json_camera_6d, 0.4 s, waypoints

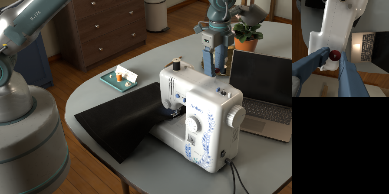R 237 -93 1163, 9 81 58, 75 -44 49, 31. Base. Camera 1683, -7 -82 -57
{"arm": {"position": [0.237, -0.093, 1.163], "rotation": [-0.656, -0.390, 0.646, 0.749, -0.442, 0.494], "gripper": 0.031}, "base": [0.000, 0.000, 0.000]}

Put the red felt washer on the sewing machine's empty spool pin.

{"arm": {"position": [0.239, -0.069, 1.180], "rotation": [-0.657, -0.394, 0.642, 0.748, -0.445, 0.492], "gripper": 0.026}, "base": [0.000, 0.000, 0.000]}
